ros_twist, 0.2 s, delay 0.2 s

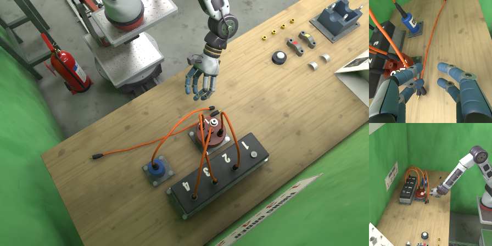R 820 10 100, 31 -61 -73, -93 -6 -35, 28, tips 18 -22 147, 18 22 147, -18 22 147, -18 -22 147. Base. Camera 1145 -248 926, -29 18 -94, 56 83 -2

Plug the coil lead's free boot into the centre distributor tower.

twist: {linear: {x: 0.066, y: 0.011, z: -0.056}, angular: {x: -0.12, y: 0.08, z: 0.44}}
gripper: {position: 0.028}
thumb: {thumb_x: 0.000, thumb_y: 0.000, thumb_z: 0.000}
index: {index_x: 0.000, index_y: 0.000, index_z: 0.000}
middle: {middle_x: 0.000, middle_y: 0.000, middle_z: 0.000}
ring: {ring_x: 0.000, ring_y: 0.000, ring_z: 0.000}
cmd_vel: {linear: {x: 0.000, y: 0.000}, angular: {z: 0.00}}
